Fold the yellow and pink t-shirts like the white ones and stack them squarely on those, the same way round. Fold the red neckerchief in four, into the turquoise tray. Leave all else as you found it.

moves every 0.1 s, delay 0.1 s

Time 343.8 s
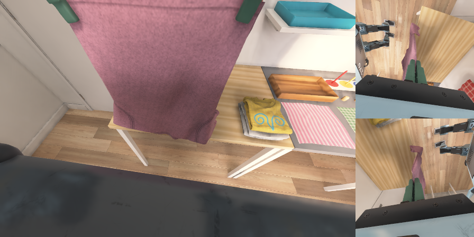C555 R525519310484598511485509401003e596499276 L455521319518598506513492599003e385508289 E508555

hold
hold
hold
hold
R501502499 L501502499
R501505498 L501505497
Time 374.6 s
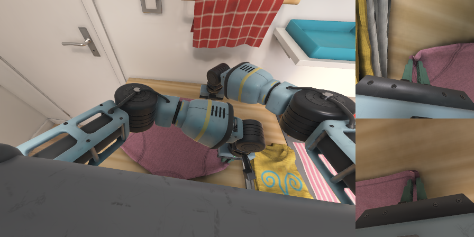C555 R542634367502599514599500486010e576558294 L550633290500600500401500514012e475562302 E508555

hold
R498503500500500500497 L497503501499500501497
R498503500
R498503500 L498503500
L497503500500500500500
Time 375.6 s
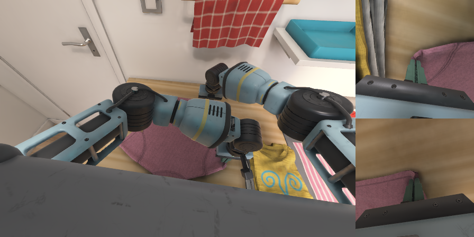C555 R541634367502599514599500486002e575558294 L548633290501600500401501515003e473562303 E508555

hold
R499501500500500499500 L498499501
R499499500 L498494501500500499500
R498496500501500498500 L497485501500500497495
R498491500503501497500 L495478501500500496500
R497488501503501495500 L491473501499500495500e482485511
R496488501503500495500 L488472501499500495500e478484512
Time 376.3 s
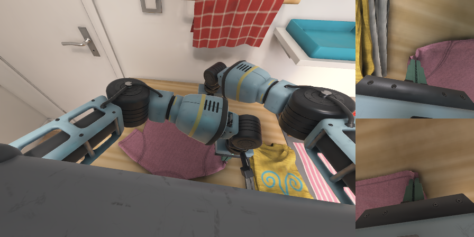C555 R541632366505599516599497485002e575557294 L547627290504600500401504515002e470559305 E508555

R493489501503500495500 L485472502499499494500e474486512
R493490500503500495500 L481475502499500494500
R491490501503500495500 L477477503499500495500
R491492501502501495500 L474481504499500495500
R490493501502501495500 L471484504499500495500
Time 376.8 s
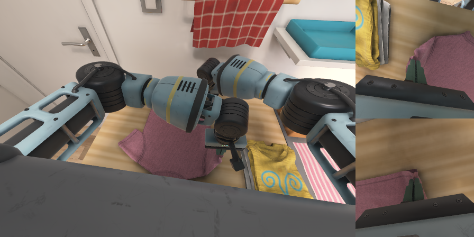C555 R537626367514597522598489485002e573553295 L538613292514599498402515514002e455552312 E508555

R490494502503500495500 L470487504499500495500
R488495501503500495500 L470490504499500495500
R488496501503501495500 L469492504499500495500e456498501
R488498502503500495500 L467496504499500495500e456499498
R489500502503500495500 L467501504499500495500e455503495
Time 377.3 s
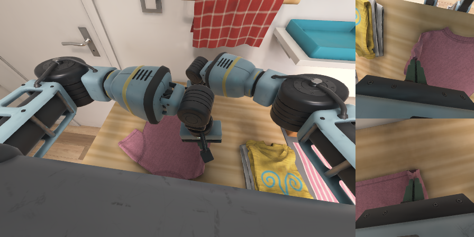C555 R531622368524593527596480483002e564551296 L520606294525597497404525514002e428551314 E508555

R489501501503500495500 L468504505499500495500e455505492
R488502501503501495500 L468507505499500494500
R489503501503501495500 L469510504499500494500
R489504501503500494500 L470513503499500494500
R490506501503500494500 L472517503499500494500
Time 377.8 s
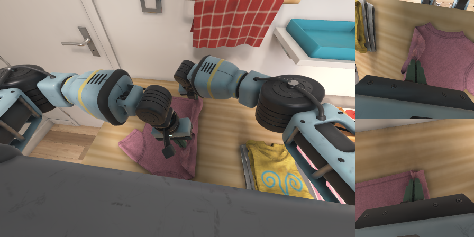C555 R525623369532589531594473481002e556552296 L504608297534594495407535513002e408554309 E508555

R491508501503500495500 L475521504499500494500
R493509501502500497500 L480525503
R495510501 L485527502
R496510501 L489527502e491508492
R497509500 L492524501
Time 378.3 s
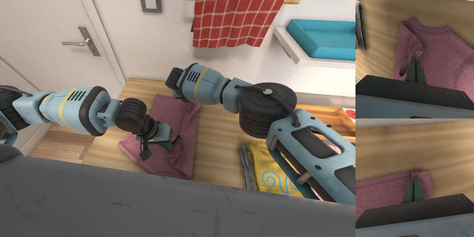C555 R521627369538586535592467480002e546557294 L492621298541591494410542513002e391561299 E508555

R498507500 L496518500
R500505500 L498512500
hold
L500502500
hold
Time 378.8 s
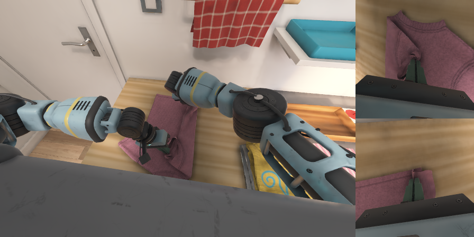C555 R520630369538586535592467480002e544558293 L490628299541591494410542513002e391564297 E508555

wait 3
R501501500 L502499500 B500501500
R503501500 L504500499 B500503500
R505500499 L505500499 B500505500
R507499499 L506500499 B500507500
R510500499e511494503 L509500499500500499500 B500509501
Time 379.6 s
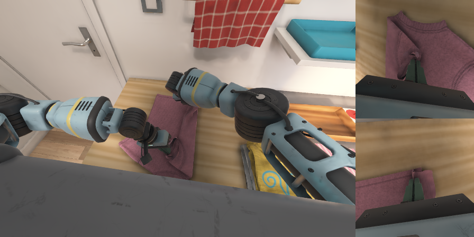C555 R521630369538586535592467480002e547558294 L492628298541591494410542513002e392564299 E508555

R512500499 L511500499 B500511501
R513500498500501500500 L512500499 B500512500
R513500497 L513500498 B501513500
R515500498 L515500497 B501514501
R516500498 L516500498 B500515501
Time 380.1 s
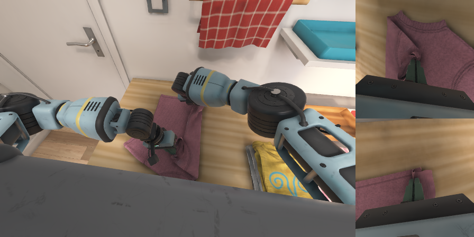C555 R528630368538586535592467479002e554555295 L497628297542591494410542513002e398566301 E508555

R516500498 L516500498 B500516501
R516499497 L516500497 B500516500
R516500497 L516500497500501500500e517501507 B500516500
R517501498 L516500498e517500507 B500516501
R516500498 L516500498e516501506 B501515501
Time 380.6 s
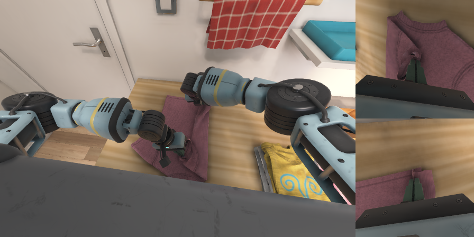C555 R537630367538586534592467479002e564553296 L507628296542591494410542513002e407568305 E508555

R515499498 L514500498 B501514501
R513500498 L513500498 B500513500
R512501498 L512500498 B500512500
R511500498 L511500498 B500510500
R509500498 L509500499 B500508501
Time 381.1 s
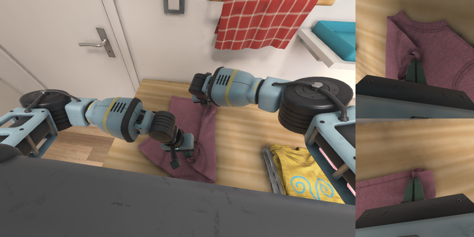C555 R545630365538586534592467479002e572552295 L514628295542591494410542514002e415569307 E508555

R507500499 L507500499 B500507501
R505500499 L505500499 B500505500
hold
L501500500
hold
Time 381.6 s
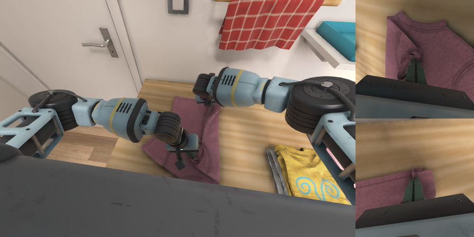C555 R547630365538586534592467479002e575552295 L517628294542591494410542513002e417570307 E508555

hold
R500500500
hold
hold
hold
R500500500500500497500 L500500500500500498500
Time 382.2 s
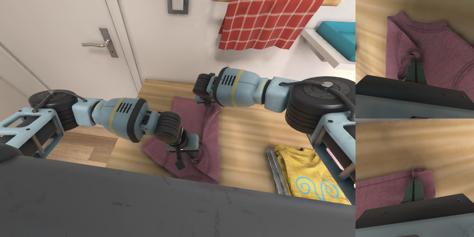C555 R547630365538586534592467479002e574552295 L517628294542591494410542513002e417570307 E508555

R500500500500501494500 L500500500499500495500
R499500500500502490500 L499500500499500490500
R499500500500503486500 L499500500498500486500
R499500500500503484500 L498499500498500484500
R499499500501503483500 L499499500498500484500
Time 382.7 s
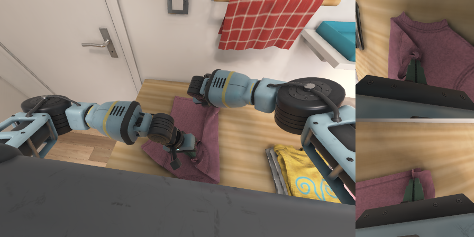C555 R547630365553578533585452477002e563555295 L516628294556583492418556512002e407574302 E508555

R499499500501503485500 L499499500498500485500
R499499500500502487500 L498500500498500488500
R500498500500502491500 L498499501499500491500
R499499500500501494516 L499499501499500494516
L499499500
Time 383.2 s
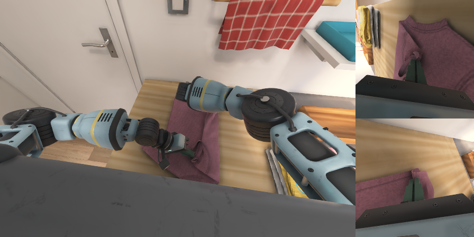C555 R547629365571564530570434473003e549560294 L516627295573568489433573510002e399577297 E508555

R498500500500500499518 L498499500500500499526
R495498501501500501500 L494499500500500500500
R488500501500500502503 L489499501500500501500
R480497503500499505500 L479497503500500502500e484487497
R473496503501498508500 L471495504500500503500e478482494
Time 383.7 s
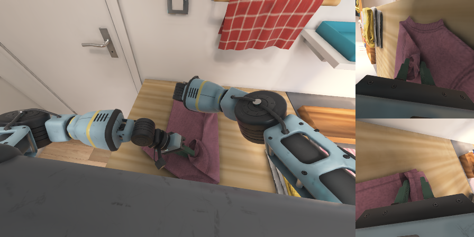C555 R543628366571564531571435473030e545560293 L512627295573567489433574510028e394574295 E508555

R476493503501498509500 L472493504501500504500e479483493
R482491501500497510500 L477492504501500505503e485485496
R488488500500497512500 L482489504501500507500
R491485499500498513500 L485485503501500508500
R493483497499498513500 L488484503501500509500
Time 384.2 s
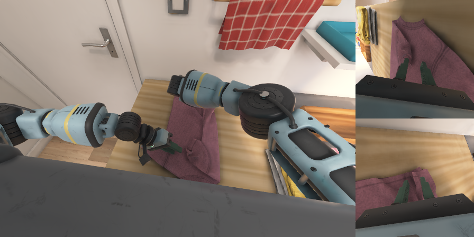C555 R533624366558574534582448475030e550555295 L500623297567573490428568511031e387567293 E508555

R495484496498498512500 L491485502501500509500
R497488497499499509500 L495489502501500507500
R499493498499499505500 L498493501500500504500
R500497499499500502500
R500498501500500501500
